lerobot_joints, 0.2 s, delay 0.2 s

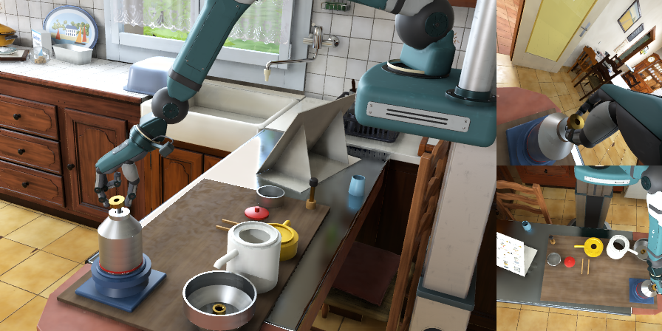R joints -33 65 88 -10 0, 581 355 230, 0 0 -100, 84 54 0, 16, tips 15 24 124, 15 67 125, 6 45 63. Torso joints 980. Camera -49 1162 750, 35 -85 -39, -91 -40 6
{"j1.pos": -32.9, "j2.pos": 64.5, "j3.pos": 88.4, "j4.pos": -9.9, "j5.pos": 0.1, "grip.pos": 17, "thumb_x.pos": 14.5, "thumb_y.pos": 24.5, "thumb_z.pos": 124.3, "index_x.pos": 15.0, "index_y.pos": 67.1, "index_z.pos": 125.3, "middle_x.pos": 6.4, "middle_y.pos": 44.7, "middle_z.pos": 62.8, "t1.pos": 980.3}

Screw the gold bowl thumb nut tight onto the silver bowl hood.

{"j1.pos": -32.9, "j2.pos": 64.9, "j3.pos": 88.6, "j4.pos": -10.3, "j5.pos": 0.1, "grip.pos": 24, "thumb_x.pos": 6.0, "thumb_y.pos": 21.3, "thumb_z.pos": 124.1, "index_x.pos": 22.8, "index_y.pos": 70.4, "index_z.pos": 125.2, "middle_x.pos": 6.4, "middle_y.pos": 44.7, "middle_z.pos": 65.3, "t1.pos": 980.0}
